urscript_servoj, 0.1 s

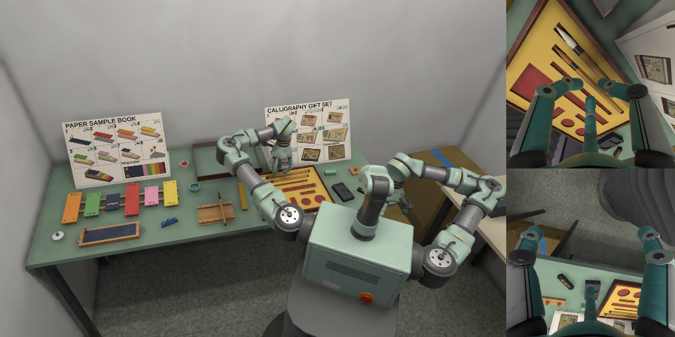R joints 97 28 -83 125 -119 117 130, 371 -82 109, 0 0 -100, -31 95 0, 142, tips 0 -82 147, 71 41 147, -71 41 147. L joints 105 60 -104 99 -118 109 26, 482 380 77, -1 3 -100, 92 39 0, 26, tips 0 21 147, 18 -11 147, -18 -11 147. Torso joints 268. Base. Camera -673 73 1159, 69 26 -67, 36 -93 1
servoj([1.6880, 0.4856, -1.4407, 2.1776, -2.0691, 2.0414, 2.2762]) # right
rq_move(0) # right
set_thumb([0.000, -0.082, 0.147]) # right
set_index([0.071, 0.041, 0.147]) # right
set_middle([-0.071, 0.041, 0.147]) # right
servoj([1.8413, 1.0504, -1.8199, 1.7253, -2.0666, 1.8974, 0.4504]) # left
rq_move(208) # left
set_thumb([0.000, 0.021, 0.147]) # left
set_index([0.018, -0.011, 0.147]) # left
set_middle([-0.018, -0.011, 0.147]) # left
set_torso([0.268])
set_base([0.000, 0.000, 0.0000])

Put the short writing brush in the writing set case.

servoj([1.6894, 0.4827, -1.4402, 2.1749, -2.0681, 2.0423, 2.2760]) # right
servoj([1.9108, 1.1814, -1.8571, 1.8427, -2.0733, 1.9284, 0.2196]) # left
rq_move(207) # left
set_index([0.018, -0.011, 0.146]) # left
set_middle([-0.019, -0.011, 0.147]) # left
set_base([0.000, 0.000, -0.0002])
